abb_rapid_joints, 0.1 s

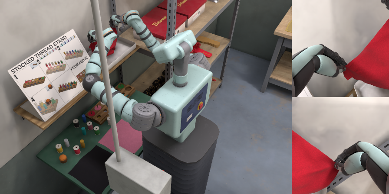R joints 63 24 -1 91 45 -108 52, 635 -226 570, 46 -3 -89, 89 -6 46, 0, tips 13 39 102, 17 47 104, 3 45 103. L joints 94 25 -57 76 61 -93 92, 620 -38 571, 46 -4 -89, -89 6 -46, 0, tips 12 -40 102, 19 -45 105, 4 -44 104. Torso joints 401. Base. Camera -525 885 1544, 45 -55 -71, -79 -62 -2
T_ROB_R: MoveAbsJ [62.7,23.6,-1.0,91.3,44.8,-107.7,52.5], vmax, fine, tool0;
T_ROB_R: g_MoveTo 0.0;
T_ROB_R: Set_thumb [12.9,38.7,101.8];
T_ROB_R: Set_index [17.4,46.7,104.4];
T_ROB_R: Set_middle [3.4,45.3,103.4];
T_ROB_L: MoveAbsJ [94.2,24.5,-57.1,75.6,61.1,-92.7,91.9], vmax, fine, tool0;
T_ROB_L: g_MoveTo 0.0;
T_ROB_L: Set_thumb [12.1,-40.1,102.2];
T_ROB_L: Set_index [19.2,-45.3,105.0];
T_ROB_L: Set_middle [4.0,-43.6,104.2];
Set_torso [400.9];
Set_base [0.0,0.0,0.0];

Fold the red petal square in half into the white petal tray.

T_ROB_R: MoveAbsJ [62.6,23.6,-1.1,91.7,44.6,-107.4,52.4], vmax, fine, tool0;
T_ROB_R: Set_thumb [15.4,53.6,94.4];
T_ROB_R: Set_index [16.9,33.9,98.8];
T_ROB_R: Set_middle [3.7,41.4,101.3];
T_ROB_L: MoveAbsJ [94.3,24.5,-57.1,75.7,60.8,-92.7,92.0], vmax, fine, tool0;
T_ROB_L: g_MoveTo 0.1;
T_ROB_L: Set_thumb [16.0,-56.7,93.3];
T_ROB_L: Set_index [17.0,-31.6,98.8];
T_ROB_L: Set_middle [3.7,-39.3,101.5];
Set_base [-0.1,0.0,0.0];
